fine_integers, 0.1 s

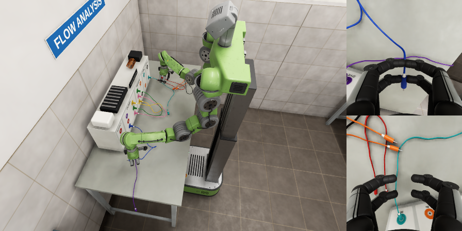R 438 -420 100, 0 0 -100, 25 97 0, 26, tips 19 -21 131, 18 21 131, -18 22 131, -18 -22 130. L 467 370 100, 0 1 -100, -36 93 1, 0, tips 18 5 130, 18 -4 131, -18 -11 129, -18 11 129. Base. Camera 124 901 1284, 11 -62 -78, -98 -18 0
43832,-42037,9975,-3925,-31128,-41,2643,1872,-2132,13090,1842,2112,13058,-1842,2150,13096,-1842,-2152,13040,46685,36966,9975,5816,-30871,-83,0,1792,545,13012,1842,-430,13082,-1842,-1091,12874,-1842,1086,12881,0,0,0

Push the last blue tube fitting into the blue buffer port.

43947,-42339,10138,-3992,-31113,-41,2634,1871,-2212,13100,1842,2102,13066,-1842,2115,13142,-1842,-2223,13101,46710,36600,10190,5680,-30891,-87,0,1807,-1911,10657,1842,3235,8883,-1842,2508,9469,-1842,-2430,9481,2,1,0
